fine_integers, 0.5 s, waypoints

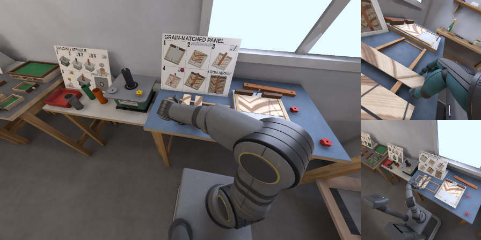R 367 163 879, 39 0 -92, 0 -100 0, 27, tips 13 12 105, 13 67 106, 5 36 62. Base. Camera 12 173 1371, 59 11 -80, 18 -98 0
36689,16268,87905,30750,-49,6229,2748,1301,1158,10453,1307,6699,10555,512,3632,6159,0,0,0

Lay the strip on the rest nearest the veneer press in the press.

36689,16268,87905,30746,-56,6354,1001,1306,1793,10356,1290,6027,10486,511,3679,5876,10,28,1
